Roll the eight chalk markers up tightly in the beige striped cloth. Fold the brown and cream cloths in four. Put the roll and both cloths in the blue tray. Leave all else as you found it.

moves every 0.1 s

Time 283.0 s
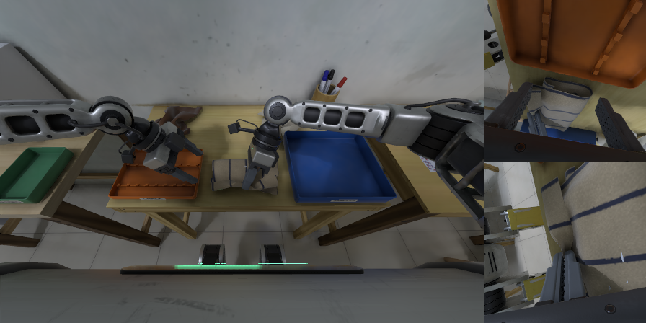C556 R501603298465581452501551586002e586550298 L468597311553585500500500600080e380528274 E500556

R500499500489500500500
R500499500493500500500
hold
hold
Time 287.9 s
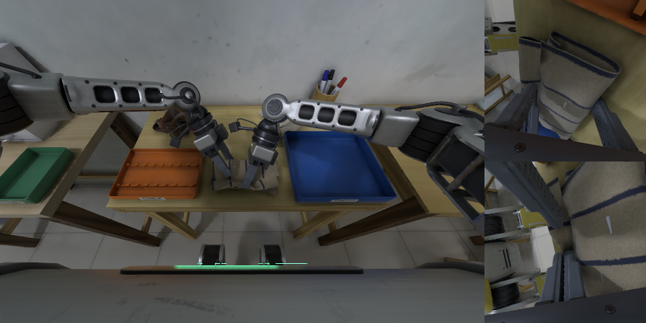C556 R501603298465574442501562579002e584551298 L490601313545581462500542591070e407534299 E500556

hold
L501501500500500500503
hold
L500501500
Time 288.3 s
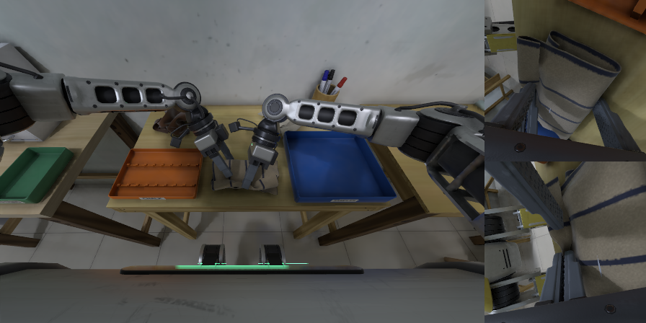C556 R501603298465574442501562579002e584551298 L491602314545581462500542591073e407534299 E500556

L500501500500500500497
L500502500503500500500
L501502500506500500500
L501502500507500500500
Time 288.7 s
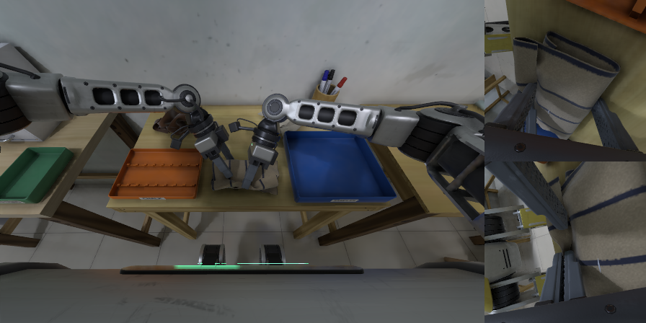C556 R501603298465574442501562579002e584551298 L491603314545583467500537593070e406534299 E500556

L501503499507500500500
L500504499507500500500
L501503499507500500503
L501503499506500500497
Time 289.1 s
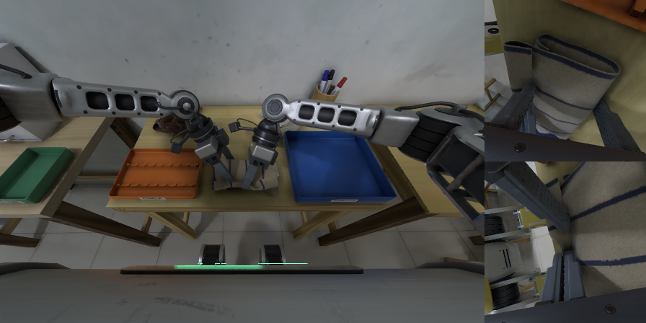C556 R501603298465574442501562579002e584551298 L491604313545585474500529596073e405532298 E500556

L501503499506500500497
L500503500506500500500e499493500
Re501496501 L501502500507500500500
L501502500506500500500
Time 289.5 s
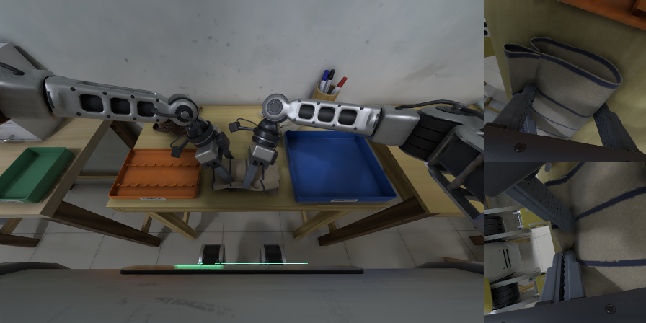C556 R501602298465574442501562579002e584551299 L491605313545587482500520598070e404530298 E500556

L501502500506500500500
hold
L500501500501500500503
hold
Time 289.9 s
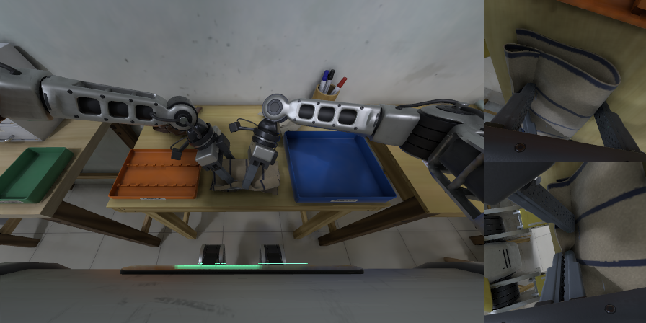C556 R501603298465574442501562579002e584550299 L492605313545588487500514599073e404529298 E500556

L500501500500500500497
hold
L500500500500500500497
hold
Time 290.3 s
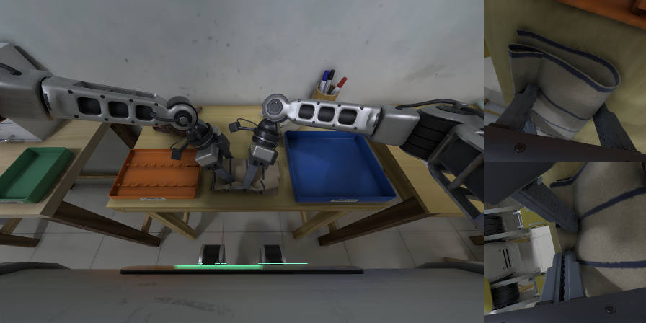C556 R501603298465574442501562579002e584550299 L492605313545588487500515599067e404529298 E500556

hold
hold
hold
hold
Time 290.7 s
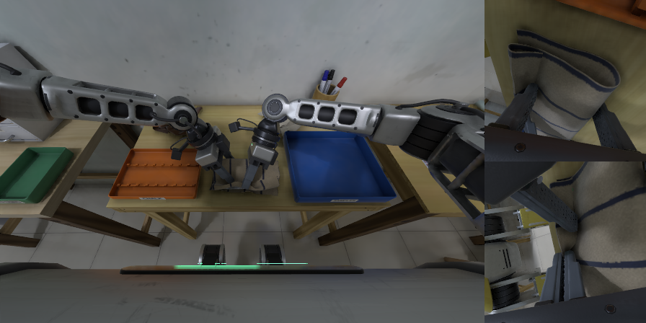C556 R501603298465574442501562579002e584550299 L492605313545588487500515599067e404529298 E500556

L500501500501500500504
hold
L500500500500500500500
hold
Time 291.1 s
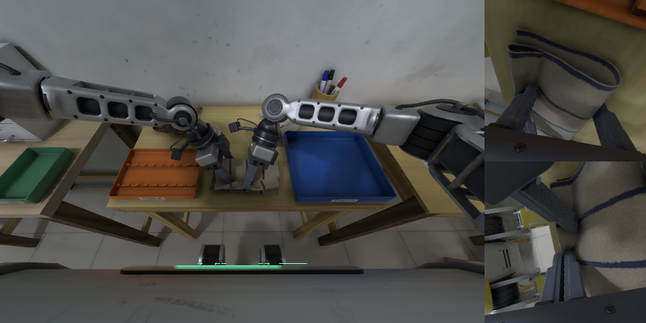C556 R501603298465574442501562579002e584550299 L492605313546588487500514599067e404529298 E500556

L500500500500500500504
L500501500500500500504
L500501500500500500497
hold
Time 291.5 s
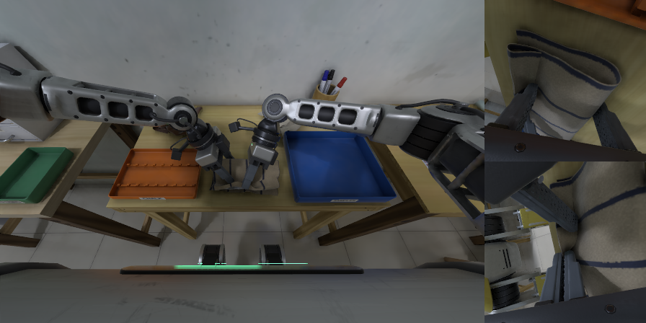C556 R501603298465574442501562579002e584550299 L492606313546588487500514599068e404529298 E500556

hold
L500500499
hold
hold
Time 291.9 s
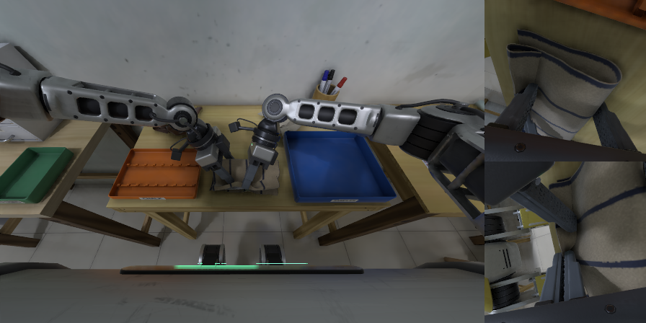C556 R501603298465574442501562579002e584550299 L492605313546588487500514599068e404529298 E500556

hold
hold
hold
hold
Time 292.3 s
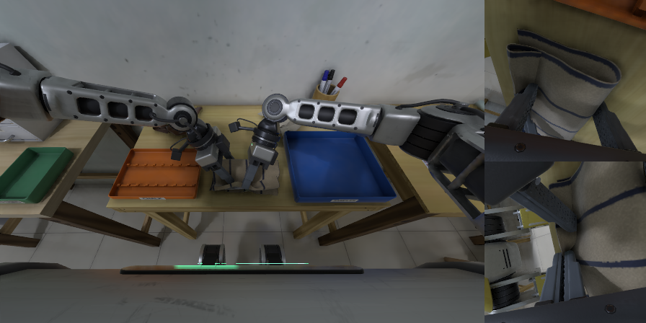C556 R501603298465574442501562579002e584550299 L491605313546588487500514599068e404529298 E500556

hold
hold
hold
hold
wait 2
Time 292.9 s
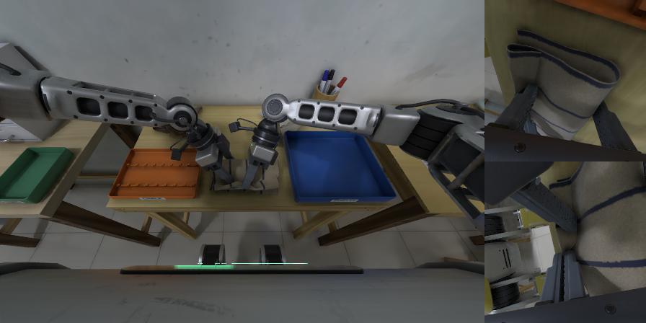C556 R501603298465574442501562579002e584550299 L491605313546588487500514599068e404529298 E500556

hold
L500496502
L499491503
L498489504
L498489503
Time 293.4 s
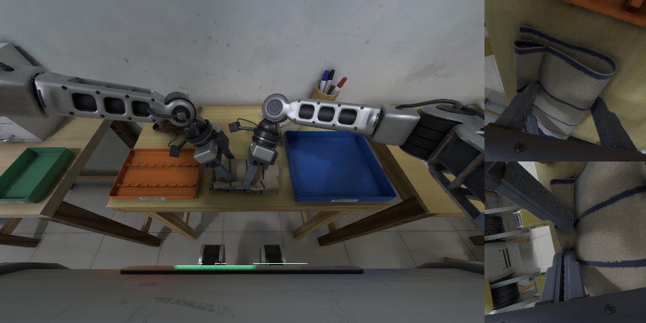C556 R501603298465574442501562579002e584550299 L491603314545588487500514599068e403528298 E500556

L497490502
L496492501
L495493501
L495494501
